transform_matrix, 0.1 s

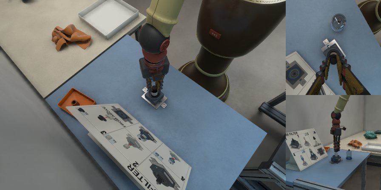R 621 -1 113, 0 0 -100, -87 50 0, 20. Base. Camera 847 224 717, -25 -35 -90, -72 69 -6
matrix: -0.502 -0.865 0.001 0.621 -0.865 0.502 0.000 -0.001 -0.001 -0.001 -1.000 0.113; gripper: 0.020
base: 0.000 0.000 0.000

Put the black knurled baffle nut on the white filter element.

matrix: -0.849 -0.528 0.000 0.621 -0.528 0.849 -0.002 -0.001 0.001 -0.002 -1.000 0.111; gripper: 0.000
